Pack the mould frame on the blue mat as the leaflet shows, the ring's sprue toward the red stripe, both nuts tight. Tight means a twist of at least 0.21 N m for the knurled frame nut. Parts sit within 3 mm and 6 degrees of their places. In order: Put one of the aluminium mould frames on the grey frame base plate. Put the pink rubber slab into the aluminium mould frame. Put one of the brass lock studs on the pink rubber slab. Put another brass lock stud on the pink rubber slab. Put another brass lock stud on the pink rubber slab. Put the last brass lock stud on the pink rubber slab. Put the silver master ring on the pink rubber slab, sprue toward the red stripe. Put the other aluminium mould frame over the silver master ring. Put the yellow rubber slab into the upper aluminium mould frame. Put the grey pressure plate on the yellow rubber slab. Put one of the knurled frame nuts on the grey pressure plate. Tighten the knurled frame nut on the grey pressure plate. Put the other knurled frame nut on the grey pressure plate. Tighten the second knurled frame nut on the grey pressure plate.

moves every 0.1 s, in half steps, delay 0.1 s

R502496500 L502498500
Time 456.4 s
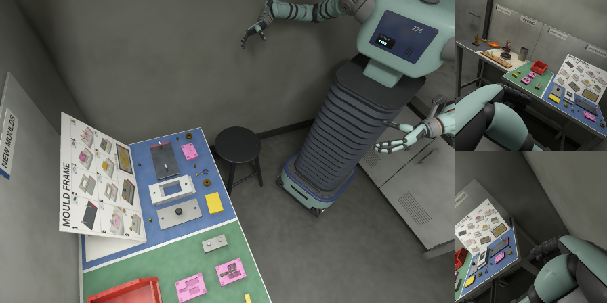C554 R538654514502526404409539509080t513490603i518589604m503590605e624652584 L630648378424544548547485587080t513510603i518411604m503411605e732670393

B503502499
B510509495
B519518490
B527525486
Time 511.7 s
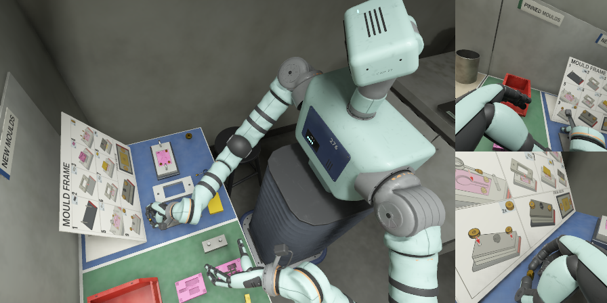C554 R442720331449578465443499582003t515528590i515551592m506536562e521680387 L507664289451544575579485560080t513510603i518411604m503411605e610670243

Ri500495500
Rt500498500i500499499
Rt500500499i500498498m500500498
Rm500500497
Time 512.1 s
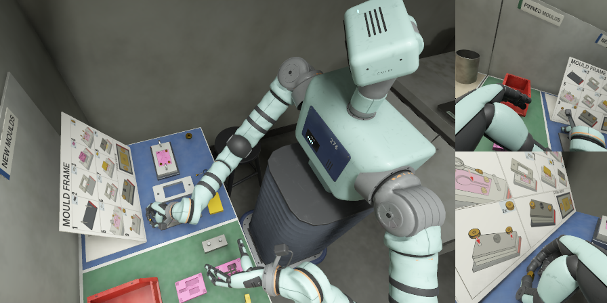C554 R442720331449578465443500582001t515528591i515547592m506536562e521680387 L507664289451544575579485560080t513510603i518411604m503411605e610670243

R502494504t501504499i501496499
R501478508t500504499m500500497
R501460516498498500500m500500497
R499450544500490500500
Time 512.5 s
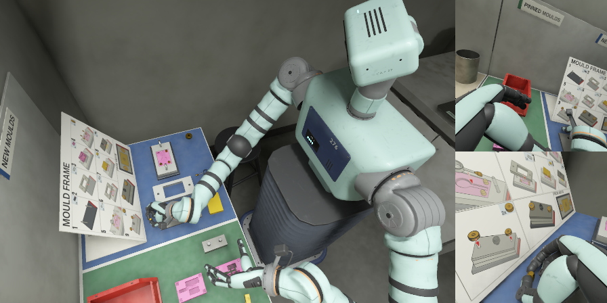C554 R442719331449578465443500582000t515528590i516546592m506536559e521680388 L507664289451544575579485560080t513510603i518411604m503411605e610670243

R497448576502484502500m500500498
R494452598500480502500m500501498e500528602
R493458606500478500500e497518614
R495470610502476500500e500510618
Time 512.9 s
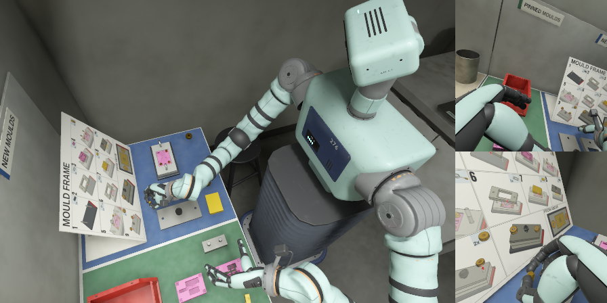C554 R441708345453578459434499576000t514528590i516546592m506537556e522687404 L507664289451544575579485560080t513510603i518411604m503411605e610670243

R495482612502476502500e504500623
R495490612500476502500e508488625
R495500612502476502500e512476627
R495508612502476502500e516464623
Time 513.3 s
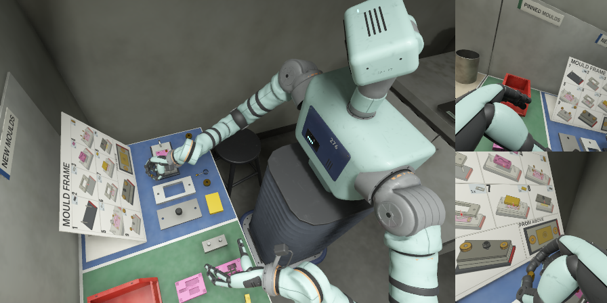C554 R440704369460578452422498562001t514528590i516546592m506537555e523687432 L507664289451544575579485560080t513510603i518411604m503411605e610670243

R495514610500478500500e519456613
R496518600500480500500e520454597
R497522586500482500500e517456575
R499524554500488500500
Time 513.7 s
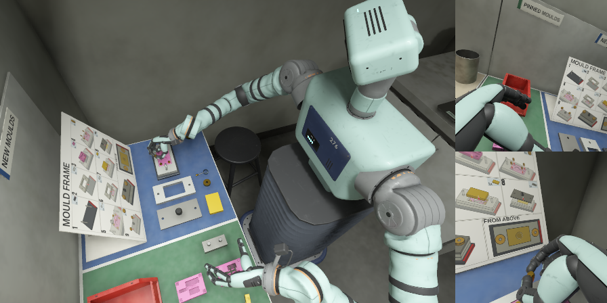C554 R439707393468578447412497548001t514528590i516546592m506537555e527678457 L507664290451544575579485560080t513510603i518411604m503411605e610670243

R500526526
R501518508
hold
hold
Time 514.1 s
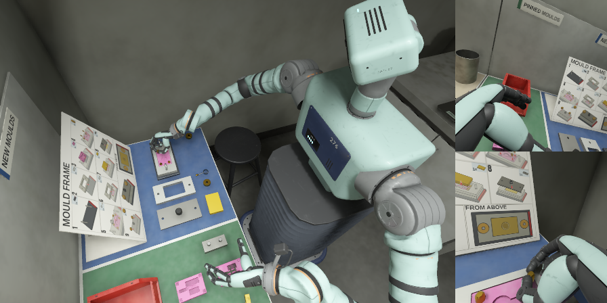C554 R439713401471578445410497543001t514528590i516546592m506537555e530675462 L507664290451544575579485560080t513510603i518411604m503411605e610670243

hold
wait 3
R502496498
Rt501503499
hold
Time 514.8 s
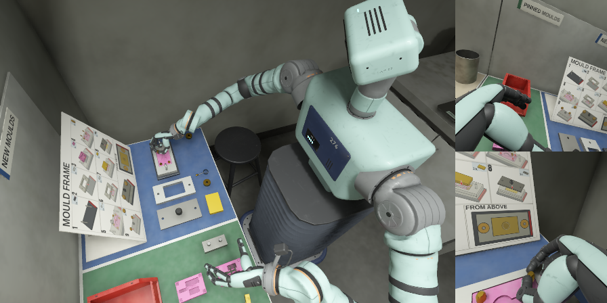C554 R439713400471578445410497543001t514528590i516546592m506537555e530675462 L507664290451544575579485560080t513510603i518411604m503411605e610670243

hold
R502500500502498500500
R502504500
R500504502
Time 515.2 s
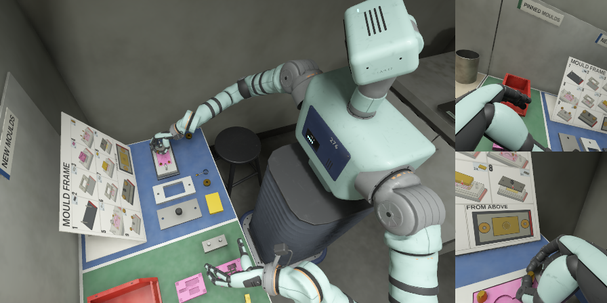C554 R439713400472579445410497543001t515528590i516546592m506537555e530675462 L507664290451544575579485560080t513510603i518411604m503411605e610670243

R500502502
R502500500
hold
hold
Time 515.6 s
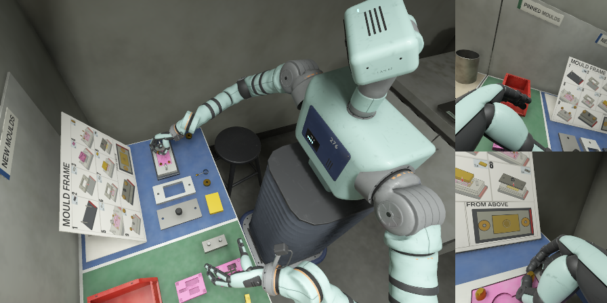C554 R439714400472579446409497542001t515528590i516546592m506537555e530675462 L507664290451544575579485560080t513510603i518411604m503411605e610670243

hold
Rt501502499i500499499
Rt500499500i500499500
Ri500501500
Rt500498500i500502500
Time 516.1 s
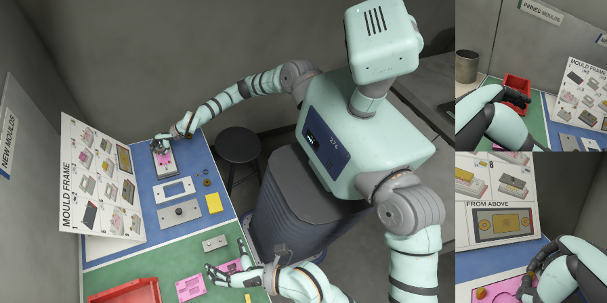C554 R439714400472579446409497542001t515528590i516547592m506537555e530675462 L507664290451544575579485560080t513510603i518411604m503411605e610670243

Rt500498500i500503500
Rt500497500i500503500
Rt499496500i499507500m500499503
Rt500498500m500499504
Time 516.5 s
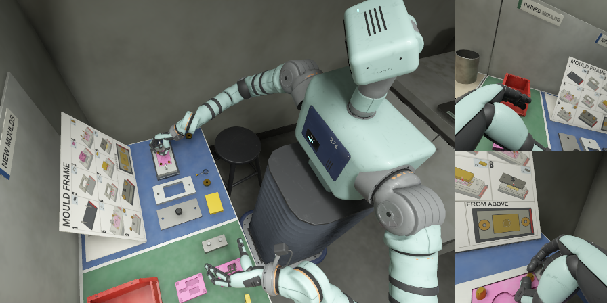C554 R439714400472579446409497542005t515526590i516549592m506537555e530675462 L507664290451544575579485560080t513510603i518411604m503411605e610670243

Rm500500505
Rm500500504
R502486500500498500500
R502464500500496500500
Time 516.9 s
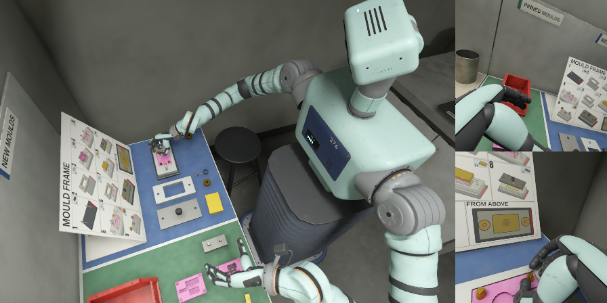C554 R439714400472579446409497542009t515524590i515555592m506537560e530675462 L507664290451544575579485560080t513510603i518411604m503411605e610670243

R510458499504478502500t499495500i499505499
R527472490510452507500t499494500m499500501
R541484485513432509500
R551492481515424511500
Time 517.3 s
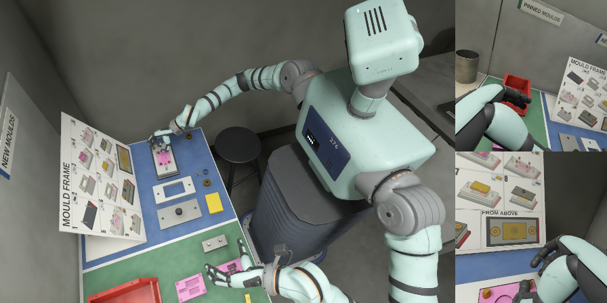C554 R441708399480581444403493525014t514520590i514559591m506536562e528668468 L507664290451544575579485560080t513510603i518411604m503411605e610670243

R547494485511434511500i500501500e462398530
R533496492507454508500
R522496495506468504500
R520496493504474504500
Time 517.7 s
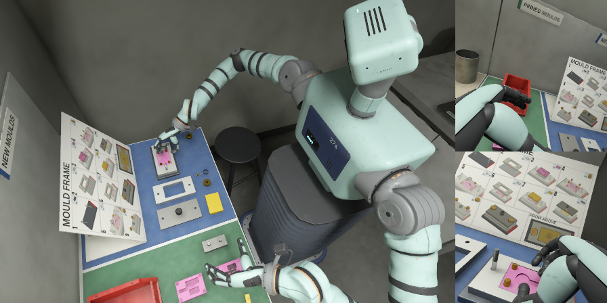C554 R451708396499585447404485478018t514518590i514560591m505536562e521649475 L507664290451544575579485560080t513510603i518411604m503411605e610670243

R520496493504474504500e472452492
R525496488504472502500e463440484
R521498491506474504500e469452484
R518496495508474506500e504512500
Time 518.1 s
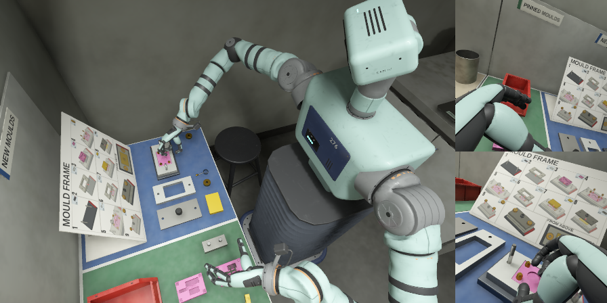C554 R455708394507587450411483458018t514518590i514561591m505536562e515637473 L507664290451544575579485560080t513510603i518411604m503411605e610670243

R525494492508468506500e525550510
R529494492506466506500
R527496490506466506500
R533498486508454506500
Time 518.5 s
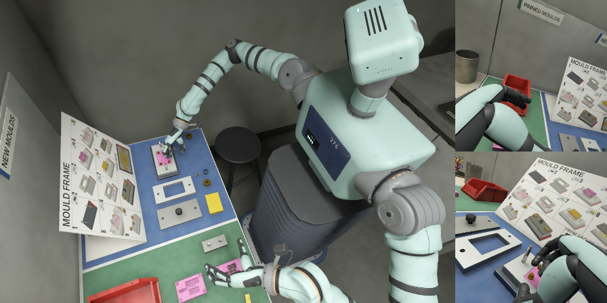C554 R460707393513590457423482439018t514518590i514561591m505536562e517642474 L507664290451544575579485560080t513510603i518411604m503411605e610670244

R545498479511436511500
R554496475515424513500
R556494475515422515500
R560496476515422513500
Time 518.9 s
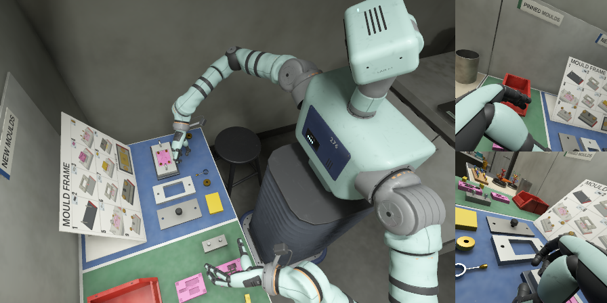C554 R469707389522594473460484410018t514518590i514561591m505536562e516648471 L507664290451544575579485560080t513510603i518411604m503411605e610670244

R560496476517422513500
R558498478515424513500
R554500477513428513500e462496460
R539504482511442511500e468498462
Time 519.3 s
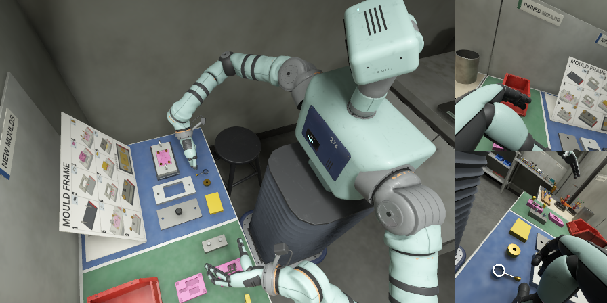C554 R482708385520598497518493402018t514518590i514561591m505536562e510649464 L507664290451544575579485560080t513510603i518411604m503411605e610670244

R523514491508460506500
R512514497502478504500
hold
R502498502
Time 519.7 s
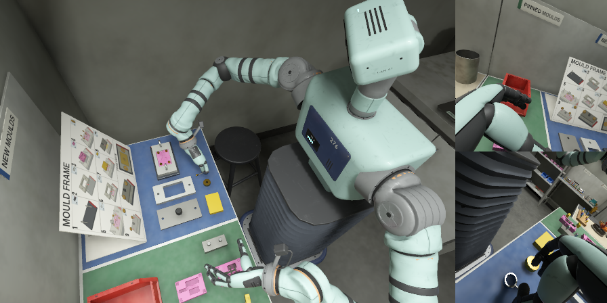C554 R487710383513599507549500413018t514518590i514561591m505536562e506650458 L507664289451544575579485560080t513510603i518411604m503411605e610670244

hold
hold
R502500500500500502500
R506508500495496508500
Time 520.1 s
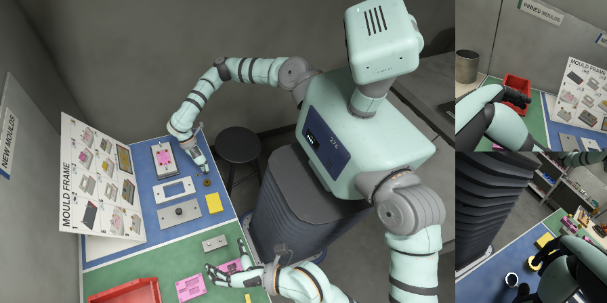C554 R487710383513599507549500413018t514518590i514561591m505536562e506650458 L507664290451544575579485560080t513510603i518411604m503411605e610670244

R510520501491492513500
R512528503491492517500
R510532503493494516500
R508530501495496508500
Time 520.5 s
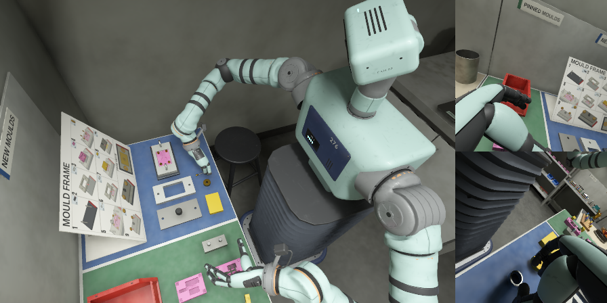C554 R488715383504600502553500415018t514518590i514561591m505536562e508653460 L507664290451544575579485560080t513510603i518411604m503411605e610670244

R504526500498498504500t500503500i500497500
R502518500t500505500i500495500
R502508500
Ri500495500
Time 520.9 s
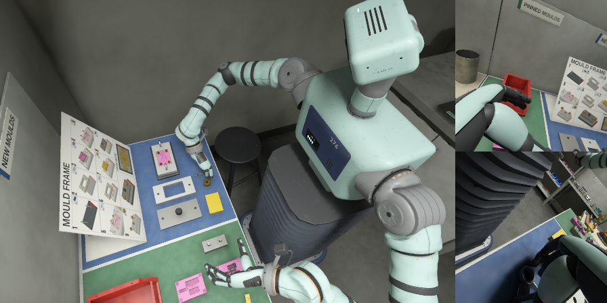C554 R489721383500600500555500416015t514520590i514558591m505536562e510657460 L507664290451544575579485560080t513510603i518411604m503411605e610670244

Rt500502500i500495500
hold
Rt500498500i500499500
Rt500501499i500498499m500500499
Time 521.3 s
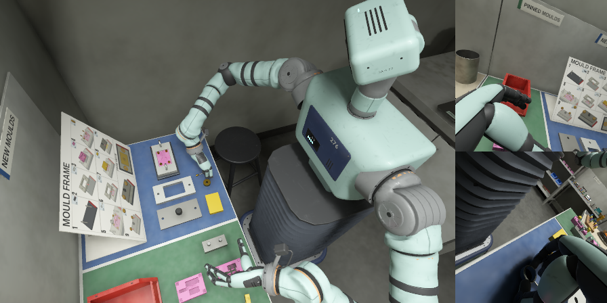C554 R489721382500600500555500416010t514523591i515555592m505536562e510657460 L507664289451544575579485560080t513510603i518411604m503411605e610670244

Ri501497499m501500497
Rt501504499i501496499
Ri501496499m500500497
R500486502500502500500i500496499m500500497
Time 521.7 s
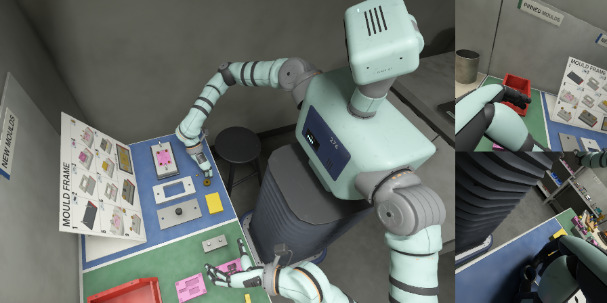C554 R489721383500600500555500416009t514523590i515554591m505536560e510657460 L507664290451544575579485560080t513510603i518411604m503411605e610670244

R496464502500508500500t500504499
R482446505500526500500i500496499m500500497
R459434511500550500500
R443434516500568500500
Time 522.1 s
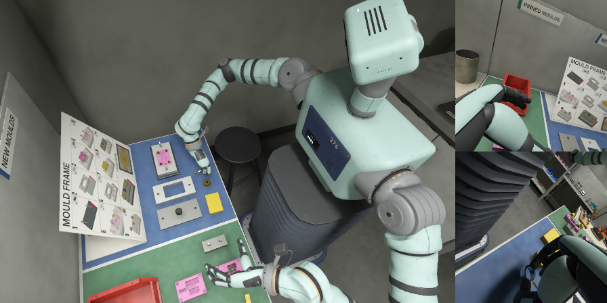C554 R487715383500600501546501411008t514524590i515553592m505536557e510653462 L507664290451544575579485560080t513510603i518411604m503411605e610670244

R433442520500580500500m500501498
R426458521500586500500
R422476523498586502500
R420496523500586502500
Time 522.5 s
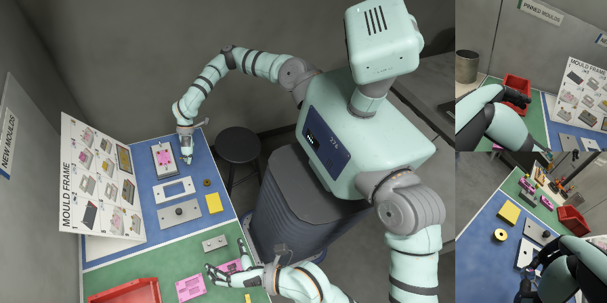C554 R472703387501600501489501401009t514524591i515553592m505537554e512643469 L507664290451544575579485560080t513510603i518411604m503411605e610670244

R421512521500588500500
R427522519500584502500
R433530520500576502500
R449536515500560502500
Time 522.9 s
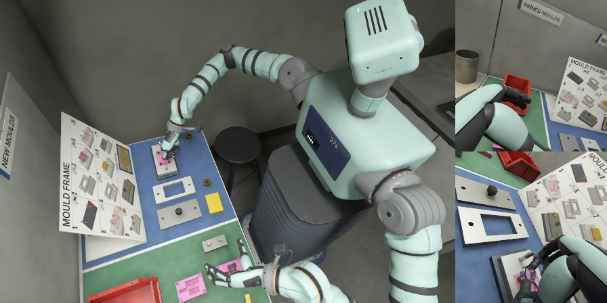C554 R455705392501600500431501427009t514524591i515553592m505537554e511643467 L507664290451544575579485560080t513510603i518411604m503411605e610670244

R471538510502536502500
R488530505502516502500
hold
hold
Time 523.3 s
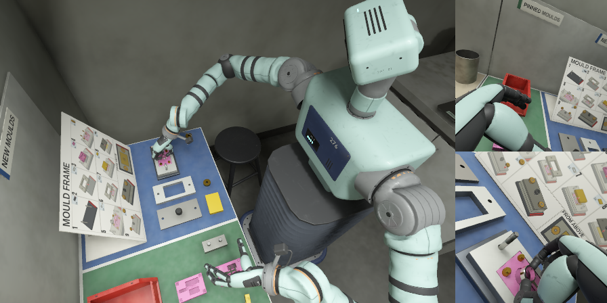C554 R446713394501600500413501452009t514524591i515553592m505537554e510651463 L507664290451544575579485560080t513510603i518411604m503411605e610670244

hold
hold
R502502498502502500500
R502506498
